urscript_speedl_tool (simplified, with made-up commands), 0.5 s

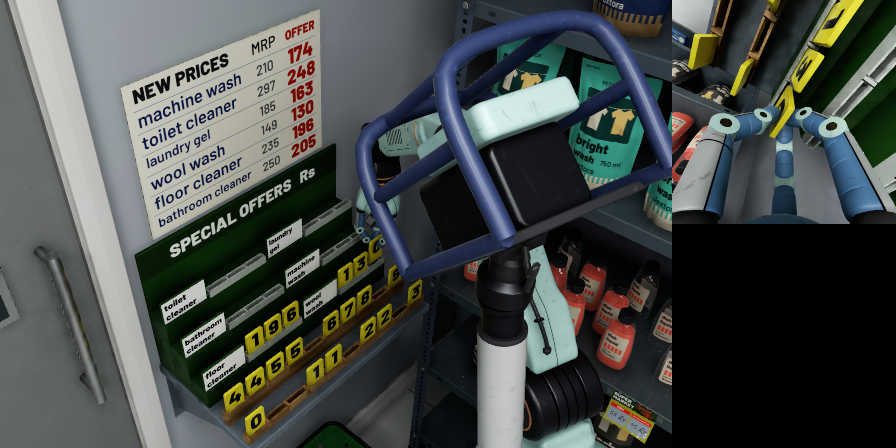R 84 974 1152, -3 100 -2, -72 -1 69, 2, tips 0 -13 146, 5 4 146, -6 4 146. Base. Camera 1954, 0 63 78, 100 0 0

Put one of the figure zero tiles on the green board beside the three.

speedl(in_tool([-0.001, 0.000, 0.017, 0.00, 0.00, 0.00]), a=5)
rq_move(255)
set_thumb([0.000, 0.000, 0.000])
set_index([0.000, 0.000, 0.000])
set_middle([0.000, 0.000, 0.000])
set_base([0.000, 0.000, 0.000])
